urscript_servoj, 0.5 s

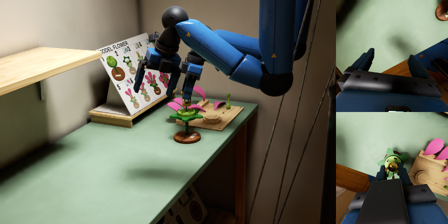R joints -25 -2 108 1 -89 -5, 447 -37 170, 25 14 -96, 51 -86 1, 35. L joints 9 -9 135 0 -106 125, 412 266 278, 34 5 -94, -68 -68 -28, 94. Torso joints 839. Base. Camera -217 1380 665, 44 -83 -34, -89 -45 -4
servoj([-0.4415, -0.0275, 1.8791, 0.0216, -1.5551, -0.0895]) # right
rq_move(160) # right
servoj([0.1529, -0.1528, 2.3541, 0.0040, -1.8521, 2.1735]) # left
rq_move(0) # left
set_torso([0.839])
set_base([0.000, 0.000, 0.0000])

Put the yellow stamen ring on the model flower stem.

servoj([-0.4336, -0.0326, 1.8450, 0.0298, -1.5140, -0.0875]) # right
rq_move(183) # right
set_base([0.000, 0.000, -0.0001])
